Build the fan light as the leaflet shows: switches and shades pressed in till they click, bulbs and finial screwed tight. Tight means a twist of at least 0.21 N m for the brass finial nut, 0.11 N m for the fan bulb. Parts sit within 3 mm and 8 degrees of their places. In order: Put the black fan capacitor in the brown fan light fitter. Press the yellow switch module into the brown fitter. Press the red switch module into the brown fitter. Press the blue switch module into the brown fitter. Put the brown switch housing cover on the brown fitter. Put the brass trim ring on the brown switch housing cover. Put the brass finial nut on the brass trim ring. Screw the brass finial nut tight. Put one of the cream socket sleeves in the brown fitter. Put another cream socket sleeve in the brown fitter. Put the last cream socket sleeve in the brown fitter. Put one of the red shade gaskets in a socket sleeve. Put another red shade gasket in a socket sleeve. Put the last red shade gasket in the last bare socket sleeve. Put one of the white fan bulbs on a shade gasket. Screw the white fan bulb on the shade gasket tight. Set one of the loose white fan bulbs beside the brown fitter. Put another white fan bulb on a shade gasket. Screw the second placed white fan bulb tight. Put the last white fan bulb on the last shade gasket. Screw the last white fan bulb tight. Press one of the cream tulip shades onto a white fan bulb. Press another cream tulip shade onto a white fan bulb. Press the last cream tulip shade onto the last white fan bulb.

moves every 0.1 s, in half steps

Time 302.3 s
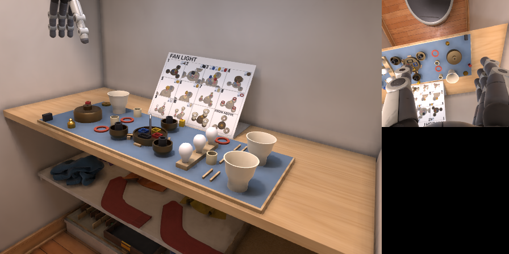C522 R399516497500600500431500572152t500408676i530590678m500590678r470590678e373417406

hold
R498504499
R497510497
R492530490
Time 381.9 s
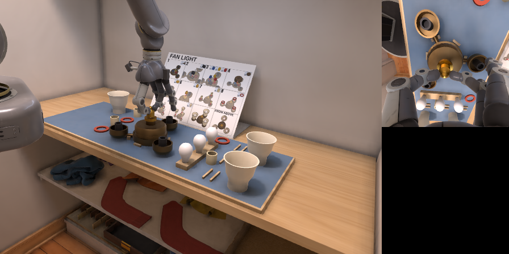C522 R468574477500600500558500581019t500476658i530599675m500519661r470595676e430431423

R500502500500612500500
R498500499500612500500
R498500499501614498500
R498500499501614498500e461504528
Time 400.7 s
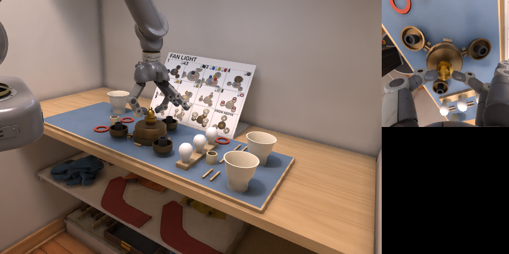C522 R468575477500600500577500564028t500473658i530620661m500525660r470625657e427432426

R498500499500388500500i500503497
R498498499500388500500i500503497
R497500501500388500500i500503497
R500502500500388500500
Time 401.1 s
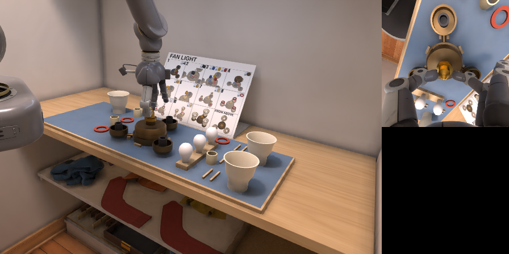C522 R467575477500600500510500599028t500473658i530618662m500525660r470624657e434432421

R498500499499388502500i500506494
R498500499499388502500
R500500500500388500500
R501500498500388500500
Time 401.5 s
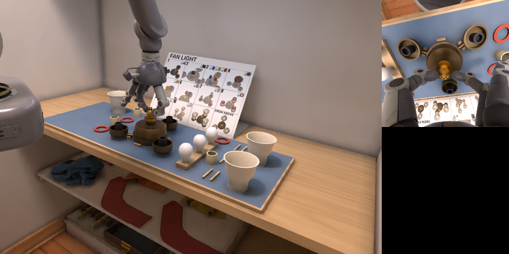C522 R467575477500600500422500563028t500473658i530619662m500525660r470624657e441433416

R499500497500388500500
R499500497500390500500
R500500500500398500500
R500500500500436500500
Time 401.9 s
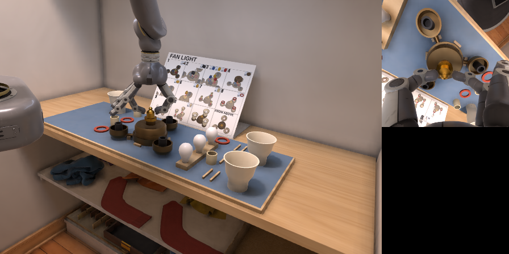C522 R467575477500600500401500488028t500473658i530619662m500525660r470624657e447434412

R500500500500478500500
hold
hold
Rt500503500m500496500
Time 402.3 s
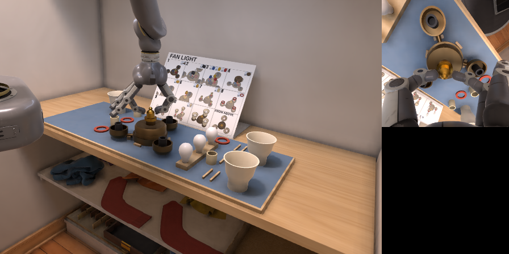C522 R467575477500600500401500484028t500473658i530619662m500525660r470624657e448435411

Rt500505500m500495500
Rm500495500
Rt500499500m500495500
Rt500499500m500498499
Rt500503498i500503497m500493496r500497502
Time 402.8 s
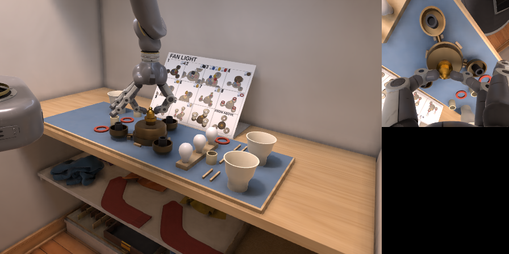C522 R467575477500600500401500484022t500475658i530619662m500520661r470624657e448435411

Rt500508496i500499500m500489493r500493506
Rt500509495i500496503m500487493r500493506
R501500498500504500500t500510496i500495504m500486494r500492506
R501500498500524500500i500496503r500492506
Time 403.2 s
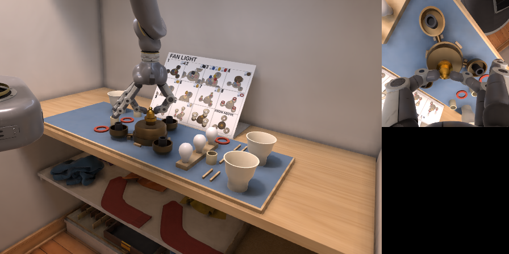C522 R467575477500600500401500488020t500476658i530611668m500519660r470615665e448435411

R500500500500552500500r500492506
R500502500500580500500i500498501m500486493r500492505
R500502500500602500500r500492505
R500502500500610500500i500498501r500493504
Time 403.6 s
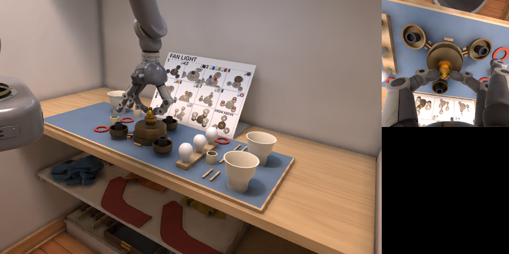C522 R467575477500600500415500552020t500476658i530608670m500519660r470606671e444433414

R500502500500612500500i500496503r500492504
R500502500500612500500i500495503
R500502500500612500500i500497502r500494503e467496524
R499502502500612500500i500501499r500495502
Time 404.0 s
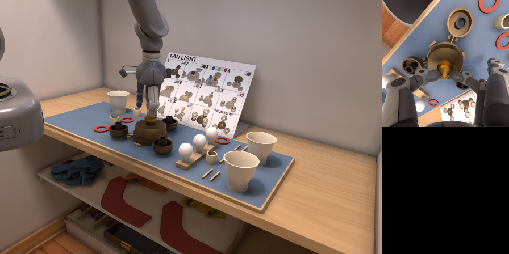C522 R468575477500600500485500599020t500476658i530604673m500519660r470598675e437432419

R499502502500612500500i500500499
R499502502500610500500
R499502502501610498500i500496502
R499502502501612498500i500493503
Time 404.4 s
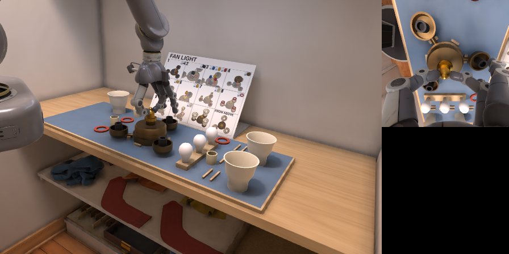C522 R468575477500600500566500575020t500476658i530602673m500519660r470595676e431432424

R499502502500612500500
R499502502500612500500
R499502502501610498500i500496502
R499502502501610498500
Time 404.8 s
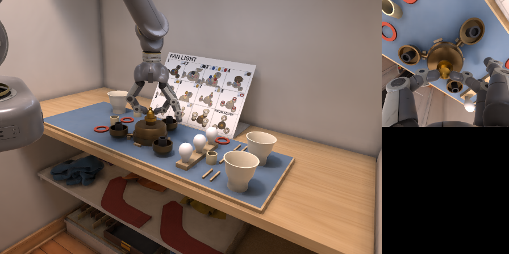C522 R468575476500600500600500498020t500476658i530596676m500519660r470595676e424432428

R498502504500612500500
R500502504500612500500
R501502503498610499500
R501502503498610499500
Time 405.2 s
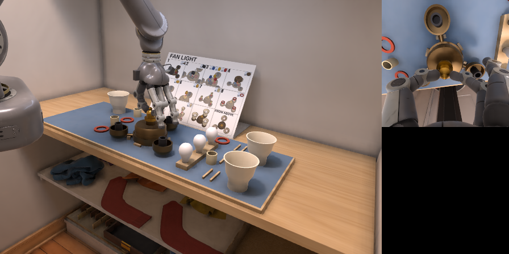C522 R467575476499600500563500422020t500476658i530594677m500519660r470595676e416434433

R501502503500612500500
R501502503500612500500
R501502503498612499500
R501502503498610499500
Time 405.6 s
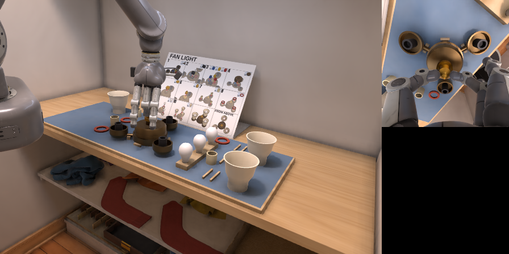C522 R467575476499600500480500402020t500476658i530594677m500519660r470595676e408437439

R502502501498604499500
R502502501500568500500
R502502501501524498500
hold
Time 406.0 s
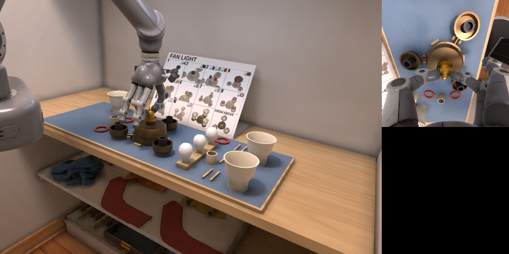C522 R467575477500600501442500419020t500476658i530594677m500519660r470595676e402440443

hold
R503500499499496502500t500507496m500488495
R503500499499492502500t500503498m500495498
R503502499500478500500t500499500m500501500
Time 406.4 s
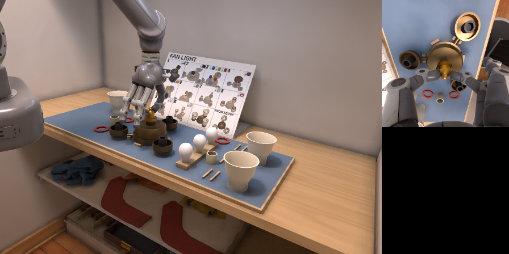C522 R467575477499600500446500416020t500476658i530594677m500520660r470595676e402440443

R503502499501460498500t500498500m500502500
R503500499500430500500t500496500m500503500
R501500498500404500500t500496500m500503500
R502500501500394500500
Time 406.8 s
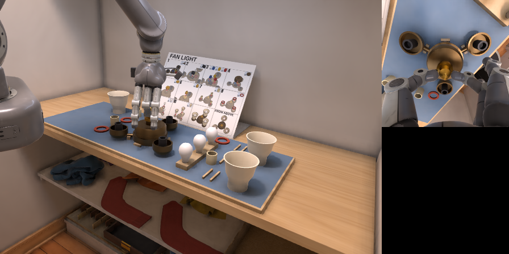C522 R468575476500600500503500400027t500473658i530594677m500523660r470595676e408437439

R502500501500392500500t500499500i500507497m500502500r500507497
R502500501500392500500i500517491r500518490
R500500500500392500500t500501500i500520488r500520488
R500498500499392502500i500519487r500518488
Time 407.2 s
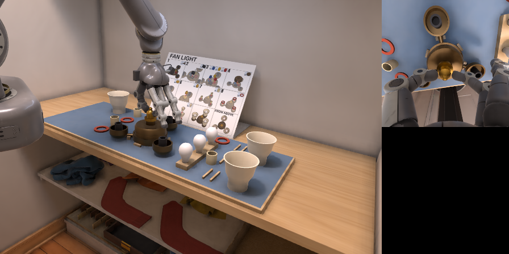C522 R468575477500600500577500436028t500473658i530611667m500524660r470612666e416434434

R502498501499392502500i500515489r500513491
R502500501502394501500i500510492r500509493
R499500502502394501500
R499500502500394500500i500502498
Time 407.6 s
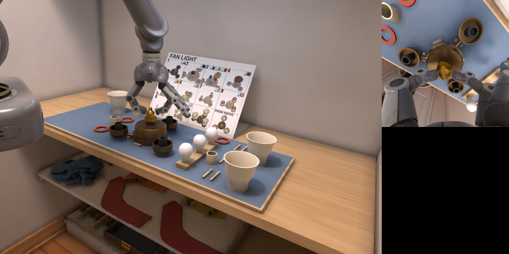C522 R468575477500600500599500515028t500473658i530623658m500524660r470623658e423432429

R499500502500394500500r500501499
R500500500499392502500i500501499r500501499
R500500500499392502500
R500500500500394500500
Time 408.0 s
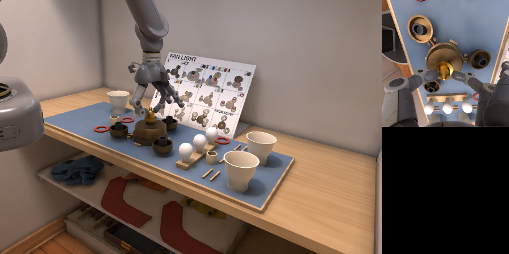C522 R468575477500600500563500578028t500473658i530624657m500524660r470624657e430432424

R498500499500392500500
R498500499500392500500
R498500499500394500500
R498500499499394502500
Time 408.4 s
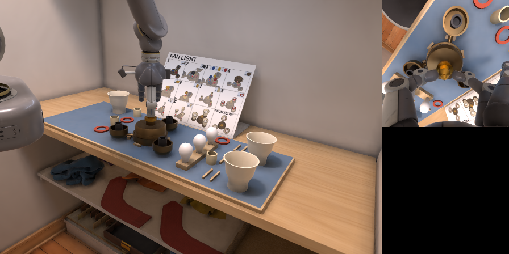C522 R467575477500600500474500596028t500473658i530624657m500524660r470625657e436432419

R498500499499394502500
R500500500500394500500
R498500499500392500500
R498500499500392500500
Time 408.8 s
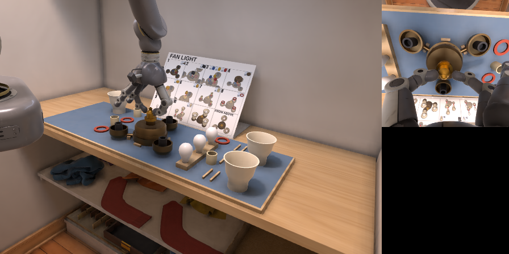C522 R467575477500600500410500544028t500473658i530624657m500524660r470625657e443433415

R501500498500392500500e525506483
R501502498500392500500
R501502498499402502500
R501500498499440502500
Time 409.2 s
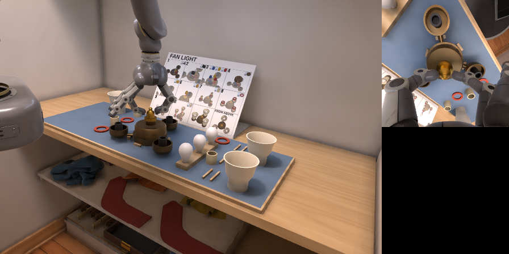C522 R467575477500600499405500470028t500473658i530624657m500524660r470625657e449435411

hold
hold
hold
R500500500500500500500t500504500m500495499
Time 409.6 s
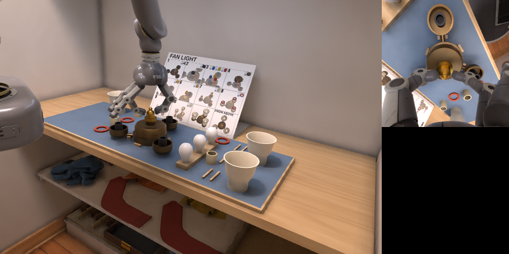C522 R467575477500600499406500467028t500473658i530624657m500524660r470625657e450435410

Rt500505500
Rm500495500
Rt500499500m500495500
Rt500501499i500498502m500496498r500498502
Rt500505497i500494505m500491495r500493506
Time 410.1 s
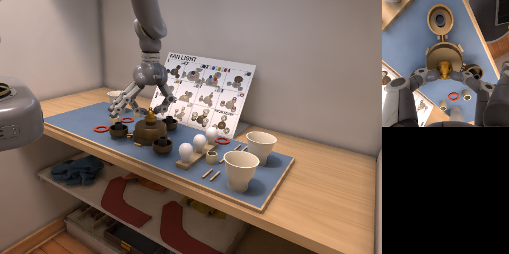C522 R467575477500600499406500467021t500475658i530624657m500520660r470624657e450435410

R500500500500504500500t500509495i500493506m500487492
R500500500500528500500t500508496i500492506m500488494r500492506
R500500500501554498500t500510496i500492506m500487494r500492506
R500500500501580498500i500492506r500492506
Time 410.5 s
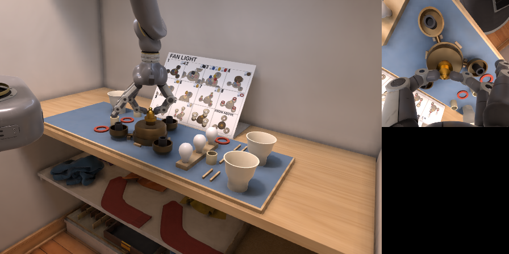C522 R467575477500600500400500496019t500476658i530614665m500519659r470614666e448435412

R500500500500598500500i500492505r500492505
R499500502500604500500i500492505r500492505
R499500502500606500500i500492505r500492505
R499500502500606500500i500492505r500492505
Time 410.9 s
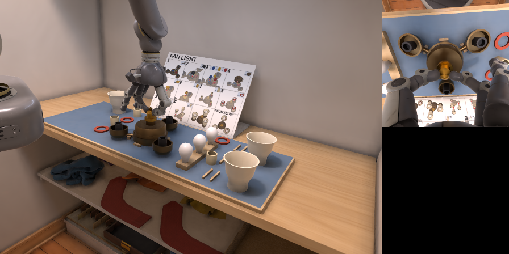C522 R467575477500600500429500570019t500476658i530604671m500519660r470604672e442433416

R499500502500606500500i500492504r500493504
R499500502500606500500i500493503
R499500502500606500500
R499500502500606500500i500496502r500498501
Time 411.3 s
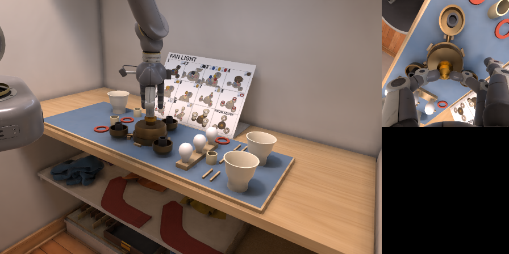C522 R468575477500600500504500600019t500476658i530597675m500519660r470599675e436432420

R499500502501606498500
R499500502501606498500
R499500502500604500500
R499500502500606500500e467502524
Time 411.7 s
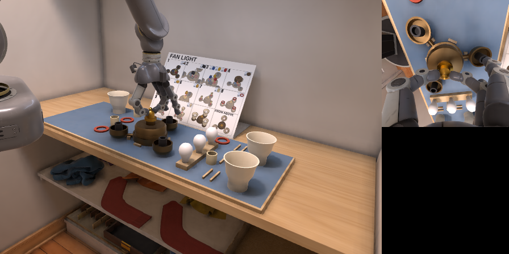C522 R468575477500600500576500565019t500476658i530594677m500519660r470598675e430432424

R499500502500606500500
R499500502500606500500
R499500502500606500500
R499500502500604500500
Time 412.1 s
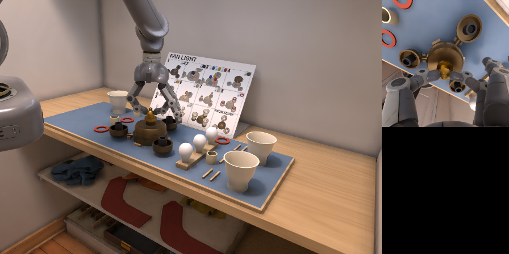C522 R468575477499600500599501488019t500477658i530594677m500519660r470598675e423432429

R499500502498606499500
R500502500498606499500
R498502499500598500500
R497502497500560500500
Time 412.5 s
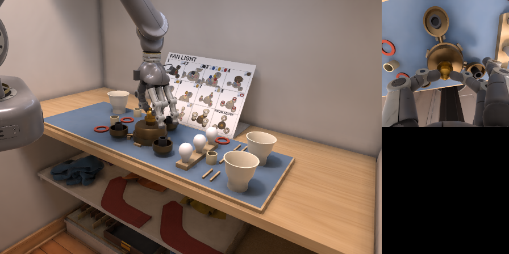C522 R468575477500600500564501424018t500478658i530594677m500519660r470598675e416434434

R498502499500520500500
hold
hold
R500502500498512499500t500513493i500502499m500479488r500500499
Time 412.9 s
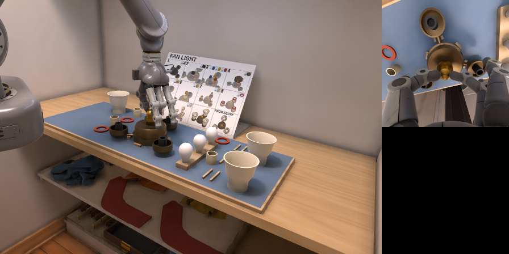C522 R468575477500600500562500421018t500478658i530594677m500519660r470598675e415434434

R498502499498536499500t500516490m500473483
R499502497500552500500t500517490i500501499r500499500
R498502499500556500500t500518490m500471483r500498501
R498502499500556500500i500499500
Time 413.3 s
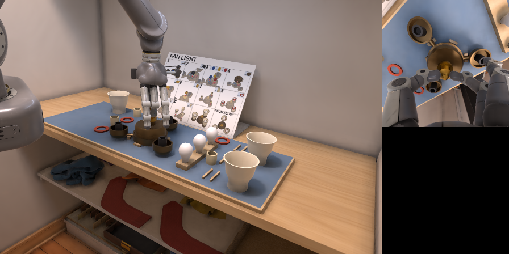C522 R468575477500600500532500405018t500478658i530595676m500519660r470597675e412435437

R498502499500556500500m500471482r500498501
R498504499500558500500
R496504500500558500500
R494504499500558500500
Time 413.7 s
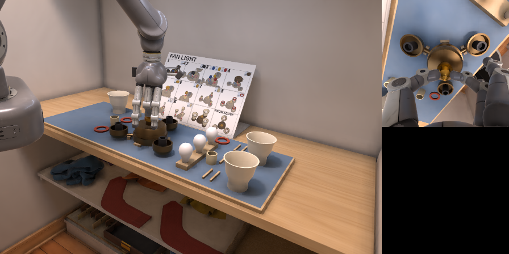C522 R469575476500600500484501401019t500477659i530594676m500520661r470595676e408437440

R500500500500500500500
hold
R497500501
hold
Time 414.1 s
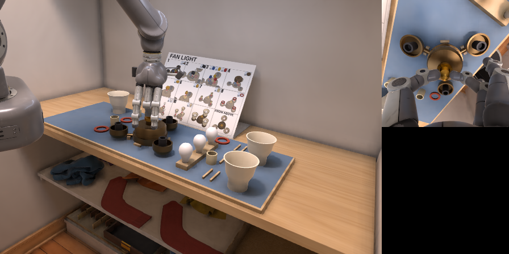C522 R469575476500600501489501401019t500477659i530594676m500519661r470595676e408437440

hold
hold
R500500500500500500500
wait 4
Rt500511494m500483491
Rt500501499m500498499
Rt500499500m500501500
Rt500497500m500503500
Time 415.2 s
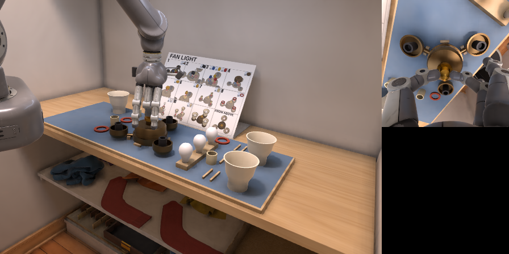C522 R469575476500600501489501401020t500477659i530594676m500520661r470595676e408437440

Rt500495500m500504500
Rt500494500i500507497m500506500r500507497
Rt500497499i500518490m500504499r500516491
Rt500499499i500520489r500517490
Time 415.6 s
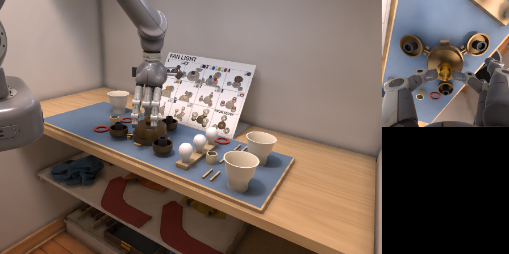C522 R469575476500600500489501401030t500472659i530602673m500525661r470602673e408437440

Rt500501499i500516490r500516490
Ri500512491r500514490
Ri500510492r500511491
Rm500499500r500507494
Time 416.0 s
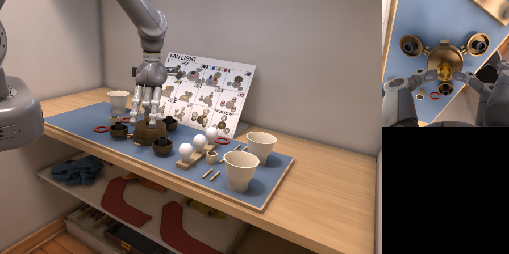C522 R469575476500600500489500401030t500472658i530620660m500526660r470620661e408437440

Rr500504496
hold
Ri500501499
Rt500501500
R499500502499496502500r500501500
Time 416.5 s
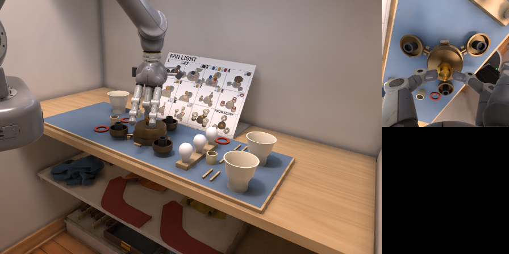C522 R469575476500600500489501401029t500473658i530624657m500525660r470624657e408437440

R497500501499486502500
R497500501500474500500
R496500500500450500500
R496500500500416500500
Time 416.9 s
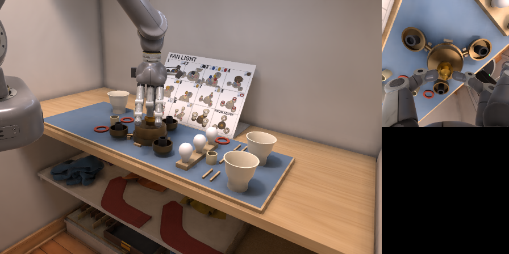C522 R468575476500600500512500401028t500473658i530625657m500525660r470625657e410436438

R497500501500396500500
R500500500500390500500
R499500502500388500500
R501500503500388500500
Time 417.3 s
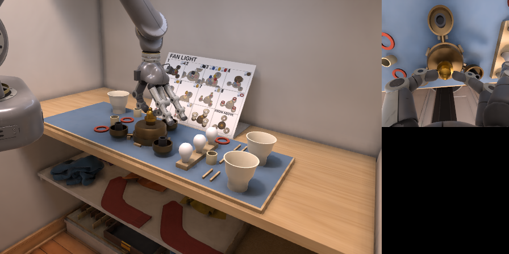C522 R468575477500600500582500443028t500473658i530625657m500525660r470625657e417433433

R500500500499390502500
R500500500499390502500
R501500503502388501500
R499500502502388501500
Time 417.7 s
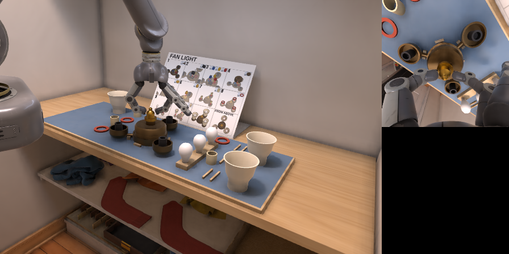C522 R468575477500600500596500527028t500473658i530625657m500525660r470625657e425432428

R498500499499390502500
R500500500499390502500
R499500502500412500500
R500500500500456500500
